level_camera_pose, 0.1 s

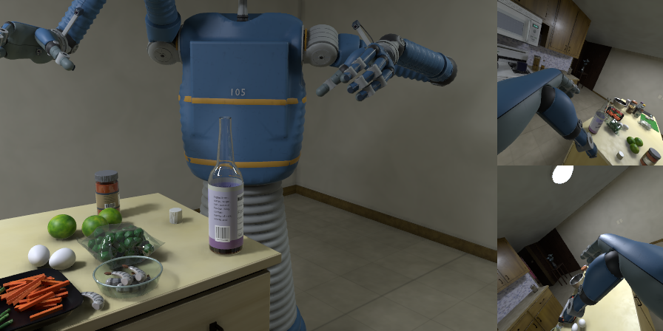R -554 60 1326, 45 33 -83, -79 -28 -54, 154, tips 26 -17 196, 37 167 199, 7 168 200, -22 168 194. L 233 137 1360, -78 54 -33, -23 25 94, 154, tips 26 17 196, 37 -167 199, 7 -168 200, -22 -168 194. Camera 489, 0 25 97, 100 0 0
R362515581545533417421472446154t500500500i500500500m500500500r500500500 L558534590422554467477525594154t500500500i500500500m500500500r500500500

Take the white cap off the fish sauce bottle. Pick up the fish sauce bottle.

R366518581546537419424469443137t500511502i500488501m500487500r500487500 L555537587422552465474524594137t500489502i500513501m500513500r500513500
